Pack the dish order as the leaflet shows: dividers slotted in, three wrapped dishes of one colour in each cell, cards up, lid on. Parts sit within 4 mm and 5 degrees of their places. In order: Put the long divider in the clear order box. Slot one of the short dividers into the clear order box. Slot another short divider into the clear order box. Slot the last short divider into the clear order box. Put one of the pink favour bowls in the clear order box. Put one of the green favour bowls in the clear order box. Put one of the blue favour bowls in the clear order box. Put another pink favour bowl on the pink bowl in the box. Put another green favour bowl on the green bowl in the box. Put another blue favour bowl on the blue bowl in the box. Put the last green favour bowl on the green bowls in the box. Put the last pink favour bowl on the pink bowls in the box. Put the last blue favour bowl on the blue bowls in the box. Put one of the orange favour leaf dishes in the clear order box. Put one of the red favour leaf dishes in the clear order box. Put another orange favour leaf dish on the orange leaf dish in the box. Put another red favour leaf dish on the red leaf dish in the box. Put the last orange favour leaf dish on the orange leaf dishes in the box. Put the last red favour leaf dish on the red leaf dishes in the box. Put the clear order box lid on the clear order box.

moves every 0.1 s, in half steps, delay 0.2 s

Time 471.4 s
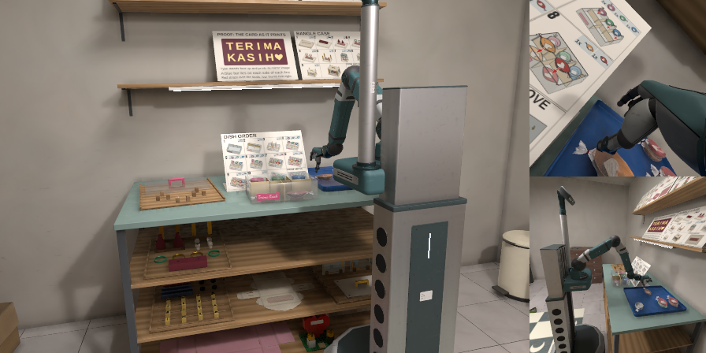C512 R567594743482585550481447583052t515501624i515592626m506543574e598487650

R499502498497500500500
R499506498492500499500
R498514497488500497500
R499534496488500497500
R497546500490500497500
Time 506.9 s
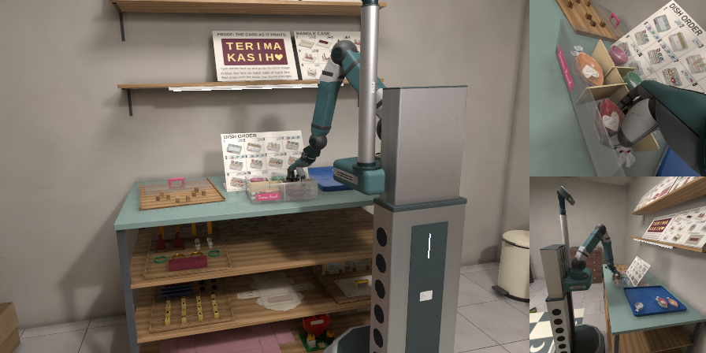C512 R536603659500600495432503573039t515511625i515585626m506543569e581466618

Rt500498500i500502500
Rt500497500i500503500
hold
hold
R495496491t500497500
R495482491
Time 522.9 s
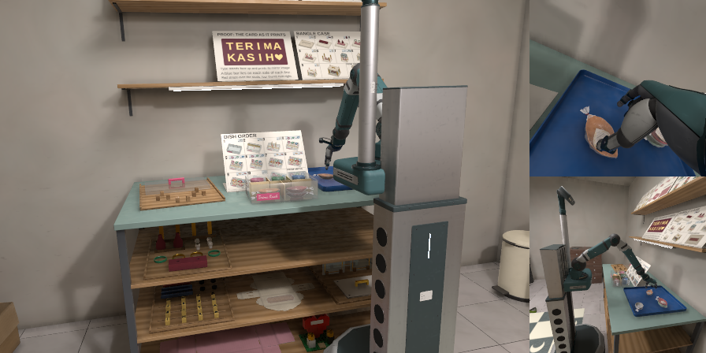C512 R585596748478597511511491599051t515501625i515592626m506543574e607484650

hold
hold
hold
R500508497500498500500
R496522495502496499500
R491536495502496499500
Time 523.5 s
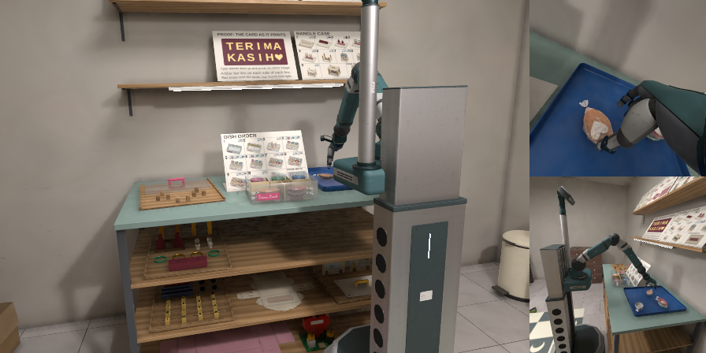C512 R587596745481598503511499599051t515501625i515592626m506543574e608483649

R489548496500496500500
R490548497
R493538498500498500500
R496524498
R500512497
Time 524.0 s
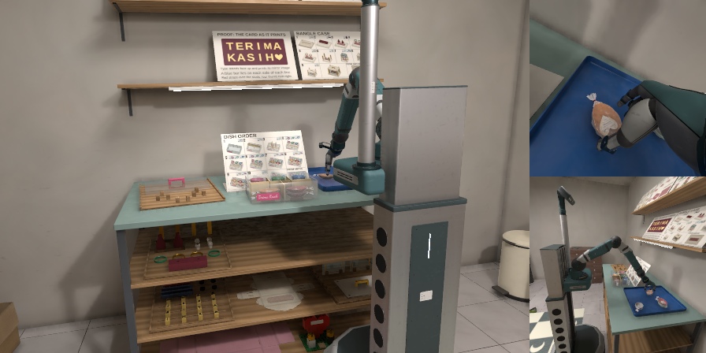C512 R585605745482598502508499600051t515501625i515592626m506543574e606488653

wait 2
Rt500502500i500498500
Rt500503500i500497500
Rt500503500i500497500
Rt500503500i500497500
Rt500503500i500497500
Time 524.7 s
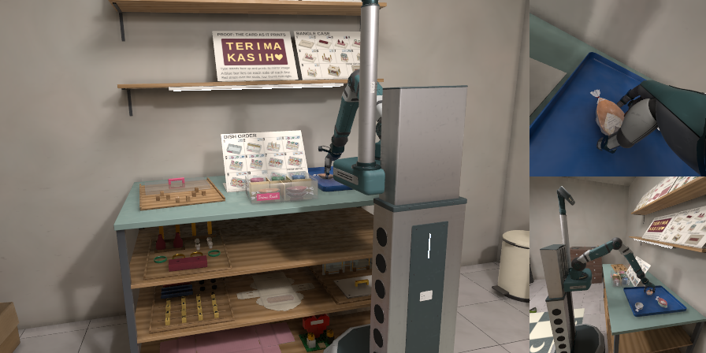C512 R584609745482598502508499600047t515504625i515589626m506543574e605491654

Rt500503500i500497500
Rt500503500i500497500
Rt500503500i500496500
Rt500503500
Rt500503500i500496500
Rt499500500i500499500
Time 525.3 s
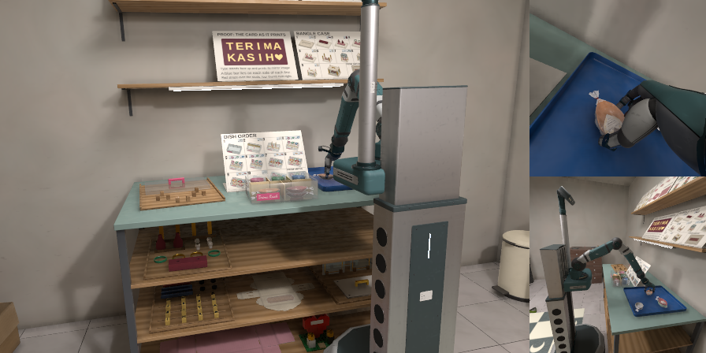C512 R584609745482598502508499600041t515508625i515584626m506543574e605491654

Rt500501500i500498500m500500498
Rt500502500i500497500m500500497
Rm500500497
Rm500500497
Rt500503500
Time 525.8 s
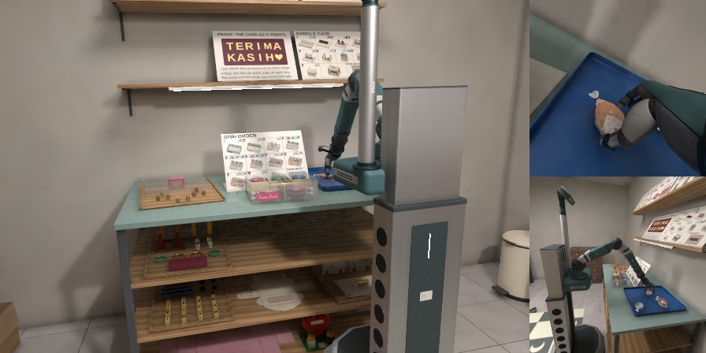C512 R584609745482598502508499600040t515508625i515583626m506543572e605491654

hold
R503498498
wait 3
R502492499
R502472499
R502450496
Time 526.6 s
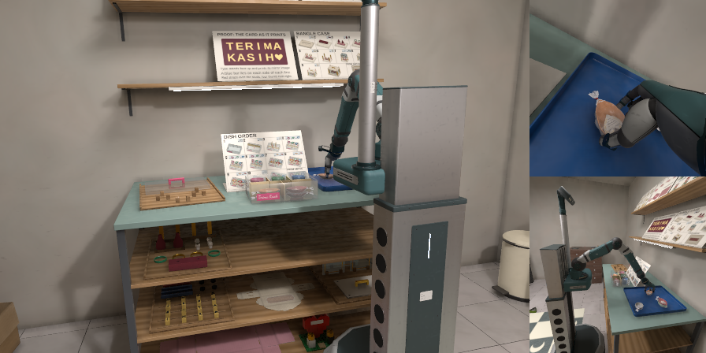C512 R584608745482598502508499600039t515509625i515582626m506543570e605490654

R501426492
R495420476500498500500
R485432444500494500500
R473452415500492500500
R464470401500490500500
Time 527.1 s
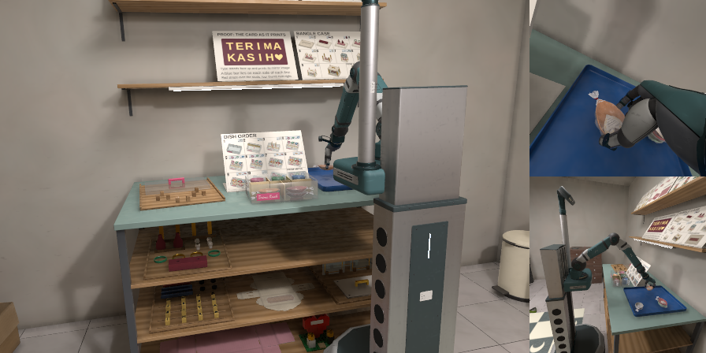C512 R584594743482598503507499600039t515509625i515582626m506543570e606481647

R458480396498488501500
R451486397498488501500
R444486397498484501500
R436488398498482501500
R432492401498480501500
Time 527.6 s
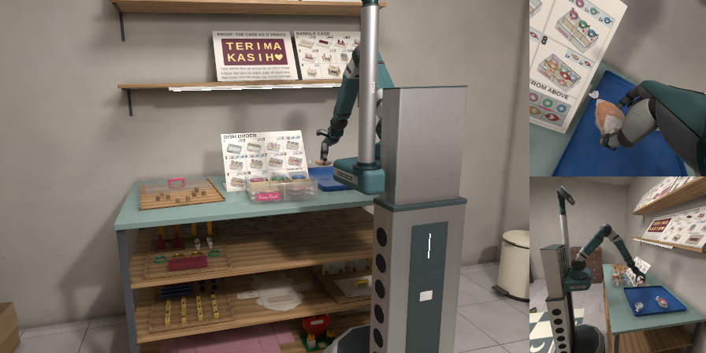C512 R576585721481598502499498600039t515509625i515582626m506543570e604466631

R425494406498480501500
R418496407498478501500
R413498410498476501500
R409500411498474501500
R404500415498474501500
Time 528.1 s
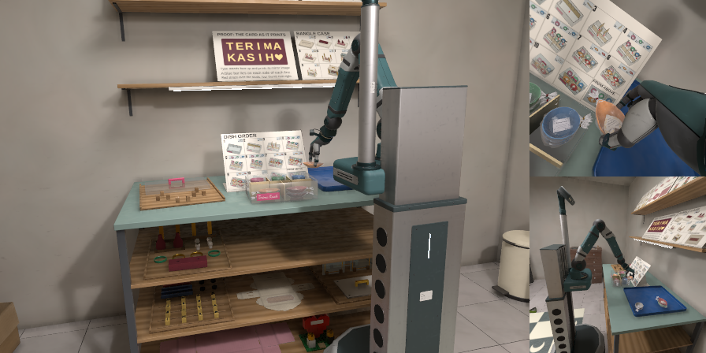C512 R558582693481598498480498598039t515509625i515582626m506543570e600459618

R401502417498474501500
R398506420498474501500
R393508420498474501500
R393508423498474501500
R393508426498476501500
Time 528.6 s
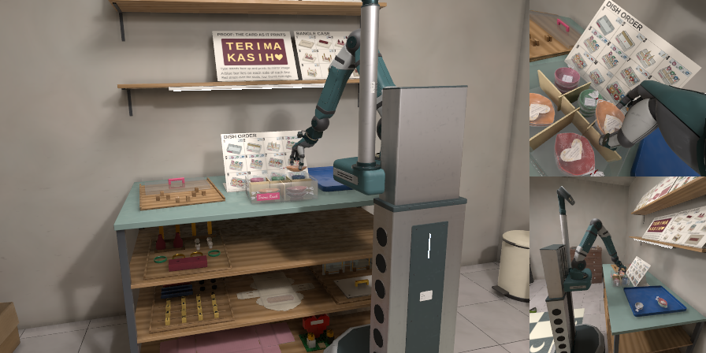C512 R535582673482598492457499590039t515509625i515582626m506543570e593458612

R396510431498478501500
R407510438501482502500
R428506452501486502500
R452504464501492502500
R473504475
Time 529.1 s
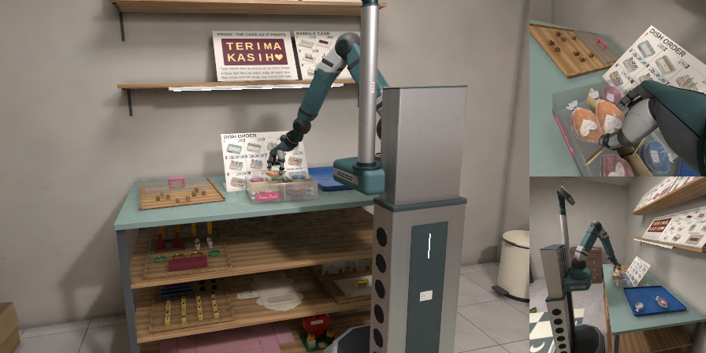C512 R513584659483598488441500580039t515509625i515582626m506543570e582461609

R487502483500500500500
hold
hold
R493506488500502500500
R493520490496506501500
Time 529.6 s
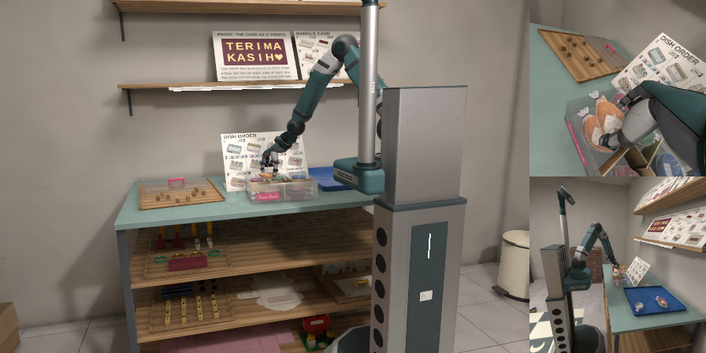C512 R506585654483598487436500577039t515509625i515582626m506543570e579463609

R493534490494508502500
R494544492497506502500
R495544491
R496536488500502500500
R496526488
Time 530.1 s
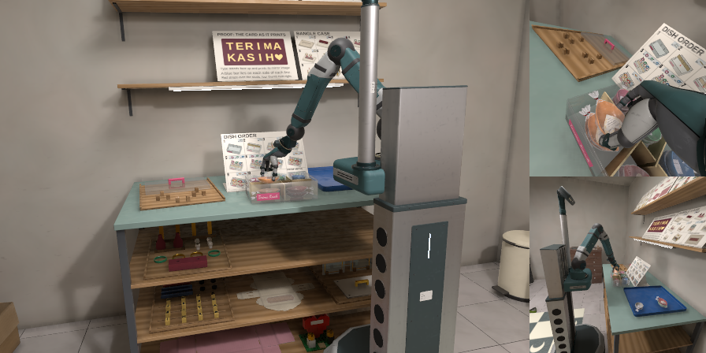C512 R506590654482597484439501579039t515509625i515582626m506543570e576466611

R494518489
R495514491
hold
hold
hold
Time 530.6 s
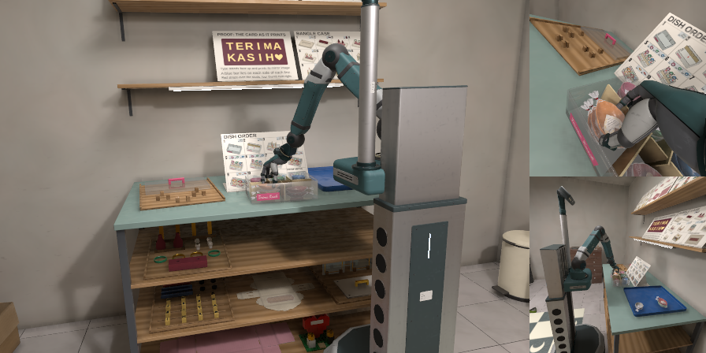C512 R506598654482597484440502580039t515509625i515582626m506543570e572470614

Rt500502500i500498500
R494502489502500499500t500501500i500499500
Rt500498500i500502500
Rt500497500i500503500
hold
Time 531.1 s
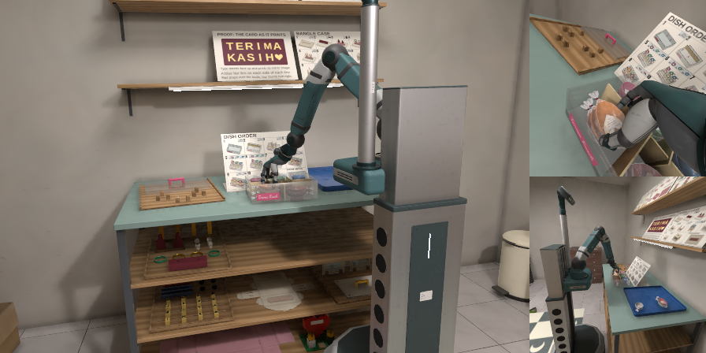C512 R506598655482597484440502580039t515509625i515583626m506543570e572470614

Rt500499500i500503500m500500501
R494496489m500500502
R494488489m500500502
R496476488i500502500
R496464488m500500501
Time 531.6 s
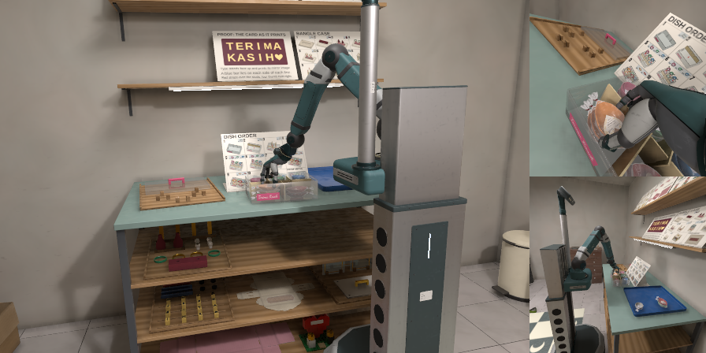C512 R506598654482597484440502580044t515506625i515586626m506543571e572470614

R494460489m500500502
R494464489
R494476489m500500502
R496490488
hold
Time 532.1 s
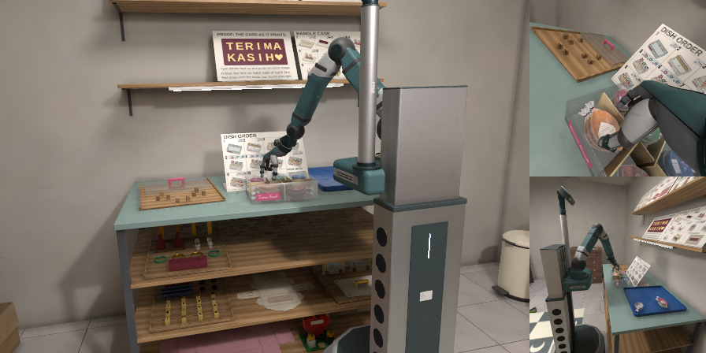C512 R506588655482597484440502580045t515506625i515588626m506543573e577465611

hold
Rt500496500i500504500
R507500500502504499500
R521502514502506499500
R542502531503510498500
R559502548505514496500
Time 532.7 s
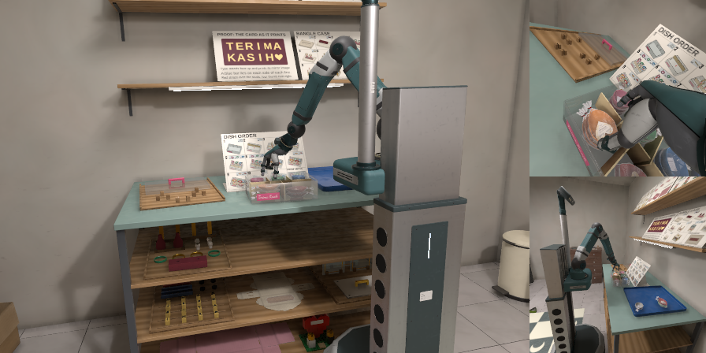C512 R507587656482597485441502581049t515503625i515591626m506543574e578464610

R572502558505516496500
R577504564504518495500
R580504567504518495500
R581502569504518495500
R581502569504518495500
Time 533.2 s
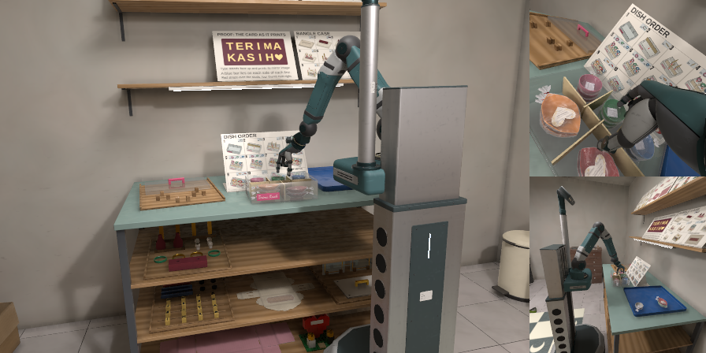C512 R525588672483598489452501588050t515502625i515591626m506543574e585463615

R582502571504518495500
R584504569504518495500
R585504571504518495500
R585502571504516495500
R586502573504516495500
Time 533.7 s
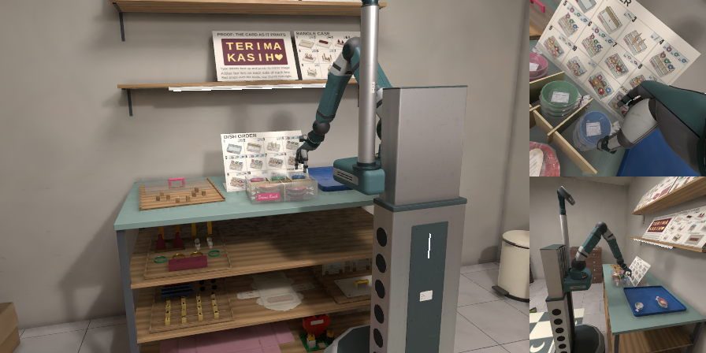C512 R547588691485599494467501595050t515502625i515591626m506543574e592463622

R586504573504516495500
R586504573504516495500
R588504571504514495500
R588502571502514493500
R588502571501512494500
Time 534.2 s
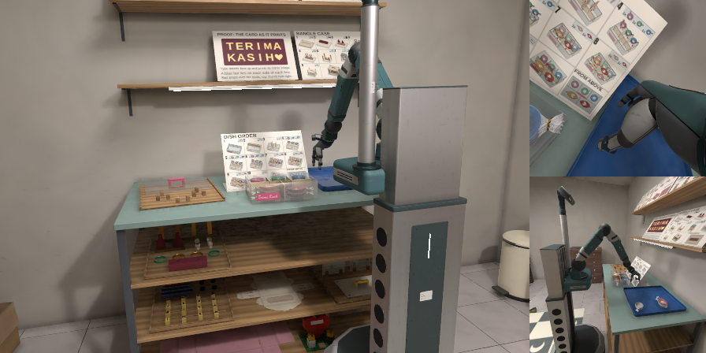C512 R566589710489599498480500598050t515502625i515591626m506543574e600466630

R588502571501512494500
R589502570504512495500
R589502570504510495500
R588502569501510494500
R588504571501510494500
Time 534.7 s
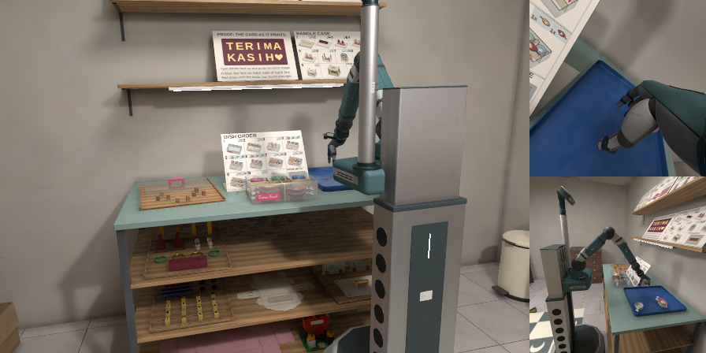C512 R590590731494600501493499600050t515502625i515591626m506543574e608472639

R589504570502508496500
R588502569502508496500
R586502565502506496500
R580502562502504496500
R565502548502504496500
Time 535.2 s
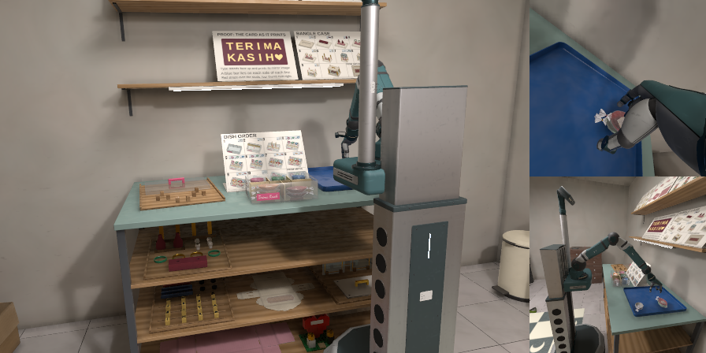C512 R612590751499600501501499600050t515502625i515591626m506543574e616481649

R547500532
R528500514
hold
hold
hold
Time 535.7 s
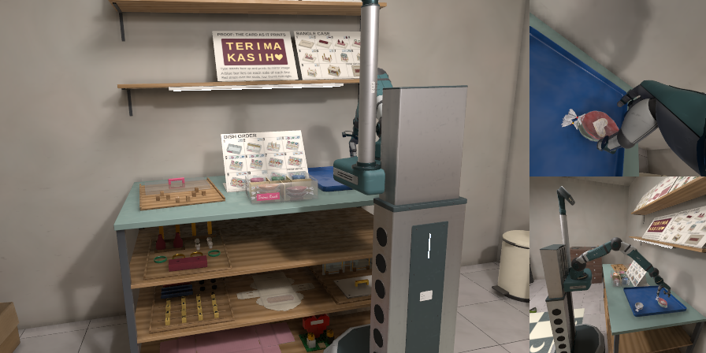C512 R623591761502600501504499600050t515502625i515591626m506543574e622490655

R508506497
R509520498500500500500
R507536500
R507548500
R506546498
R508536497
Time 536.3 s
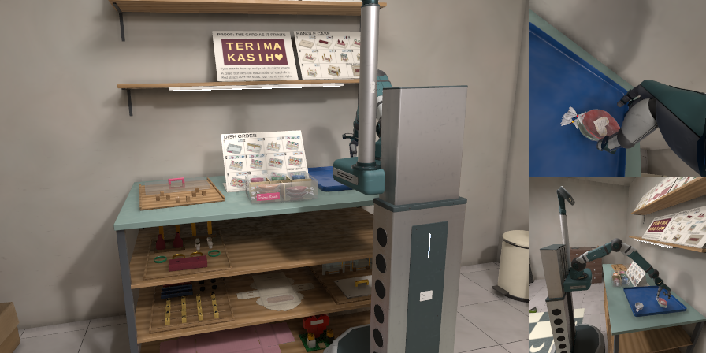C512 R624593761502600501504499600050t515502625i515591626m506543574e622492656

R505522496
R505512496
hold
hold
Rt500502500i500499500
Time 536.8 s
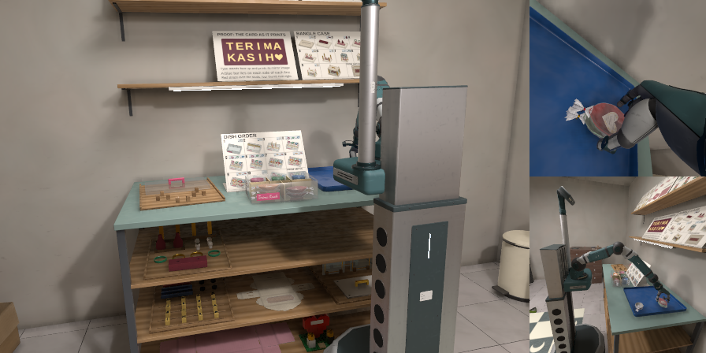C512 R624603762502600501504499600050t515502625i515591626m506543574e622497659

Rt500504500i500497500
hold
Rt500504500i500497500
R505498496t500503500i500497500
Rt500503500
Rt500503500i500497500
Rt500503500
Rt500503500i500497500
Rt500503500i500497500
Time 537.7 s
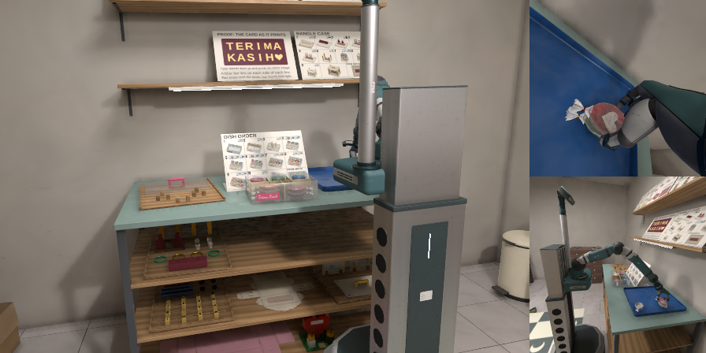C512 R624603762502600501504499600041t515509625i515586626m506543574e622497659

Rt500503500
Rt500499500i500501500
Rt500501500i500498500m500500498
R505498496m500500497
R505482496t500502500m500500497
R505462496503500500500t501503500m500500497
R502438493
R497422487
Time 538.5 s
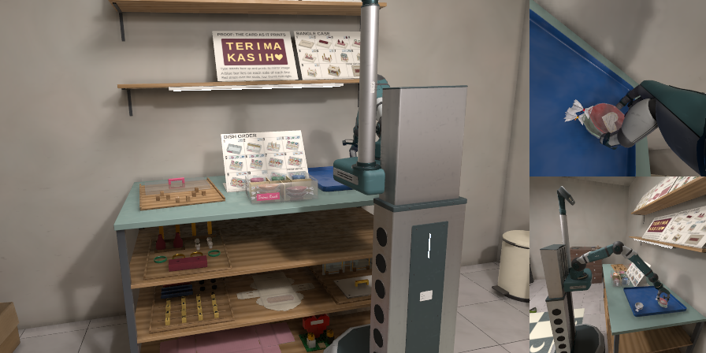C512 R624600762502600501504499600037t515511625i515583626m506543571e622496658

R478440464498496501500t500502500
R453476435498492501500i500498500
R436506420500488500500
R431520414500486500500
R430524412498486501500
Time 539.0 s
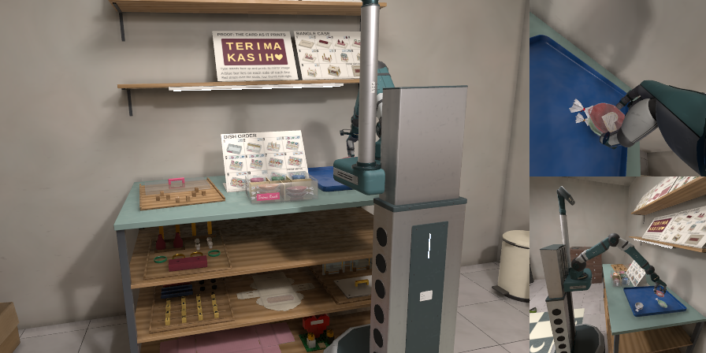C512 R617587752502600502500498600037t515511625i515583626m506543570e619483650

R429522414498486501500
R429520414498486501500
R430522415498484501500
R442534431498488501500
R461550452498492501500
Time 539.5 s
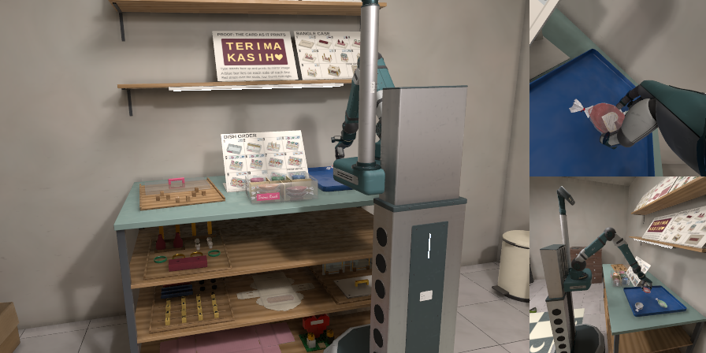C512 R600592732501600503489498599037t515511625i515583626m506543570e612473641

R478558474498494501500
R493554490
R499540496
R500526497
hold
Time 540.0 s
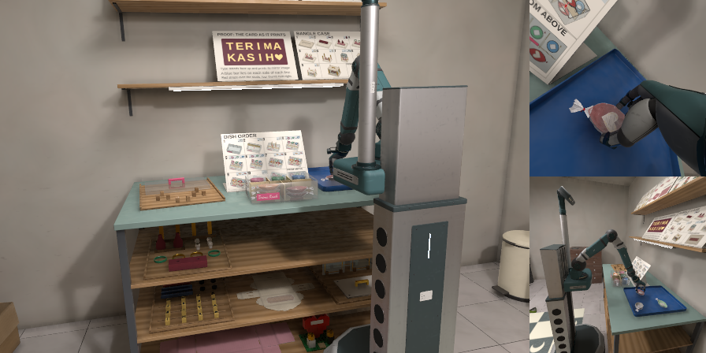C512 R590606721501600502482498598037t515511625i515583626m506543570e607476644

R502504499
hold
R503500498500500500500
Rt499502500
Rt499501500i500499500
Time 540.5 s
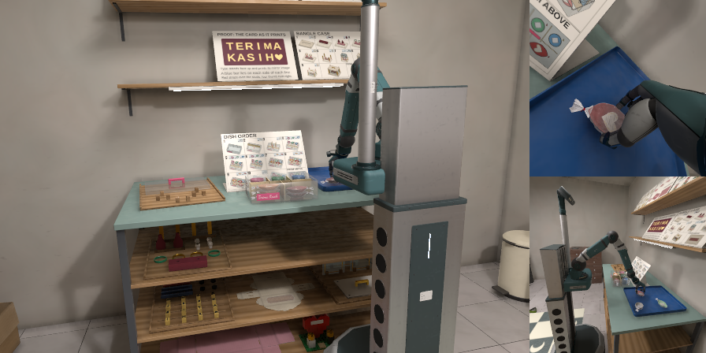C512 R590608721501600502482498598037t515511625i515583626m506543570e607479646

Rt500499500i500501500
R502500499t501497500i500503500
Rt501495500i500505500
Rt500492500i500507500m500500502
Rm500500503
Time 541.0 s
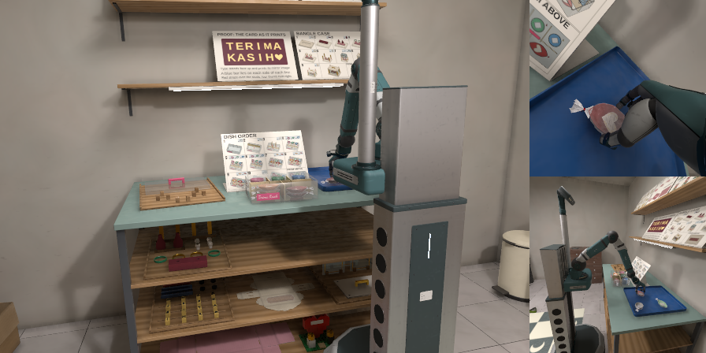C512 R590608721501600502482498598039t515510625i515585626m506543570e607479646

R500488497m500500503
R500474497m500500503
R494460492493500500500
R483452485483500501500
R472460476474500500500
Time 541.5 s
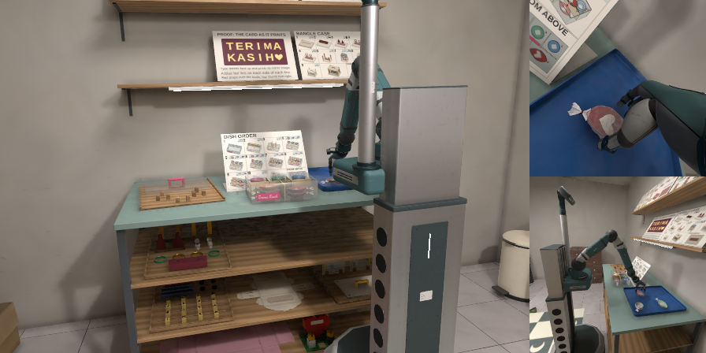C512 R590604721501600501482499598050t515502625i515591626m506543574e607477644

R462478471466500498500
R458490469463498498500
R460492470465500497500
R466492476472500496500
R475494481480500497500
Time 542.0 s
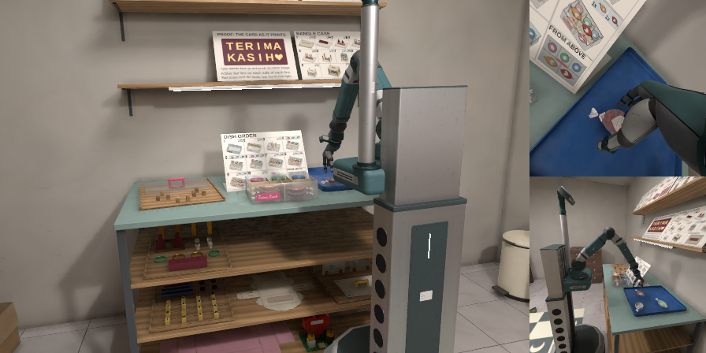C512 R581597713503597475481526595050t515502625i515592626m506543574e604472639

R486498488
R495500494497500500500
hold
hold
R500502497
R502516499
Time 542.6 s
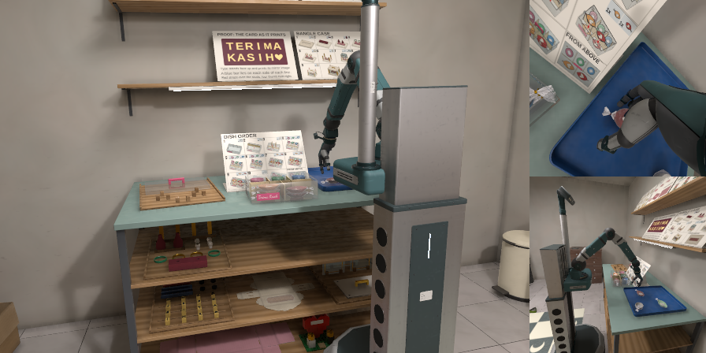C512 R577595710505593463482537591050t515502625i515592626m506543574e601473640

R502534499
R500548497
R501548492500500500500
R508534474
R515514458
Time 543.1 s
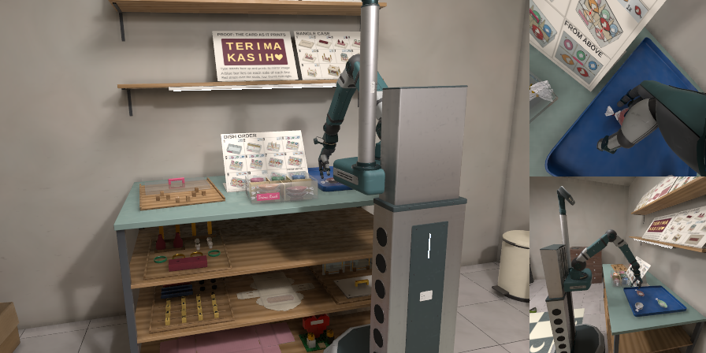C512 R577603710505593463482538591050t515502625i515592626m506543574e600477643

R523502452
R532500453500498500500
R537500459500498497500
R543500467
R549500475500500497500
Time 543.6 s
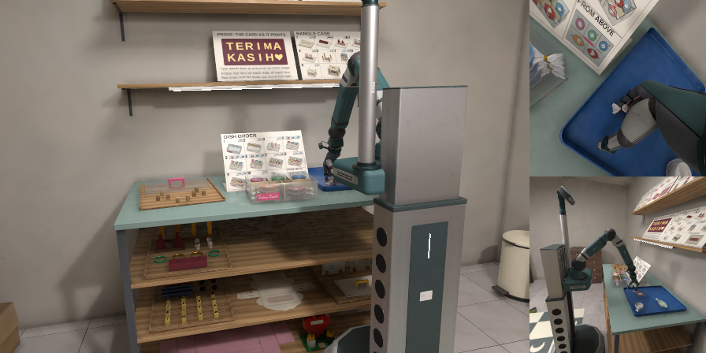C512 R582606701505593463482537591050t515502625i515592626m506543574e602474641

R552500483499498496500
R555502490
R554502499500498497500
R549500505500498497500
R540500507500498497500
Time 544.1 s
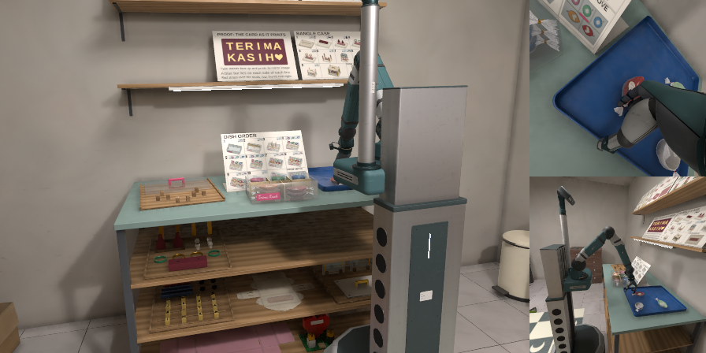C512 R596606695509593463482538591050t515502625i515592626m506543574e608471639

R526502505
hold
hold
hold
R508500501500502500500
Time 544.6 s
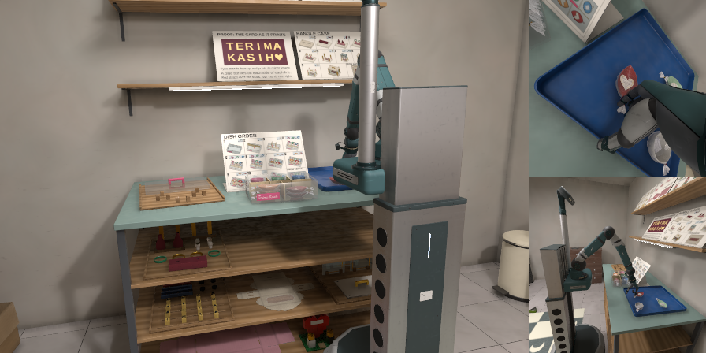C512 R602606697511593464482538591050t515502625i515592626m506543574e611471639

R521500511500504500500
R530500520500506500500
R531502524500508500500
R527500522501506502500
hold
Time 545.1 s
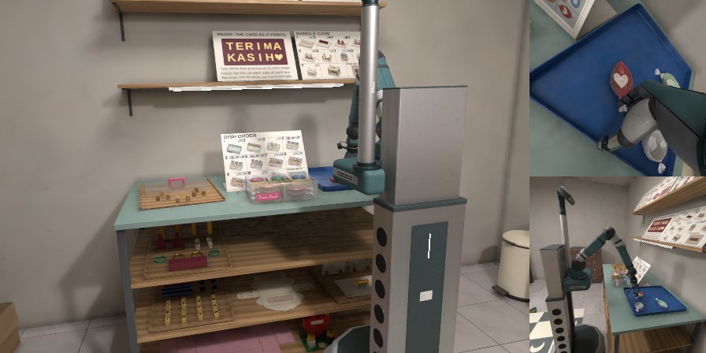C512 R606605700509592463485538591050t515502625i515592626m506543574e613472640

R506492501
R501476494
R493464500506500501500
R481462517517500502500
R471470535526502505500
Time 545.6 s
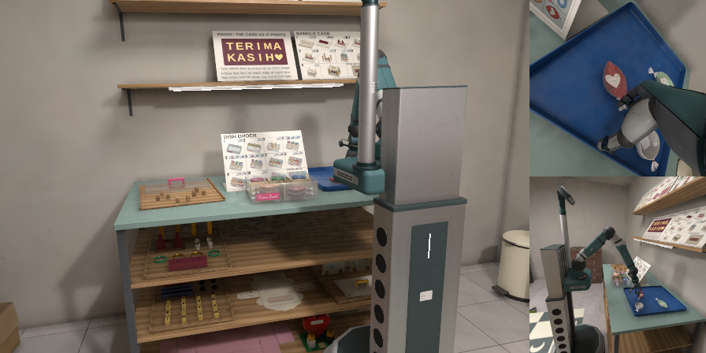C512 R608602702508593464487537592050t515502625i515592626m506543574e615472640

R467482546530504507500
R465492550532504508500
R465496547532504508500
R470496540527504509500
R479498529520502507500
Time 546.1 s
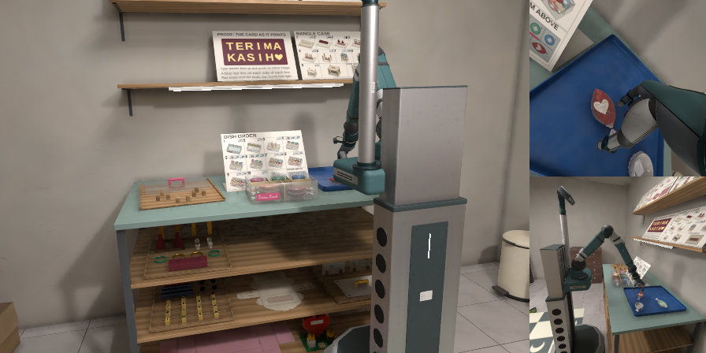C512 R600596713503599485488516598050t515502625i515592626m506543574e612469637

R488500517514500505500
hold
hold
R500500497501500502500
hold
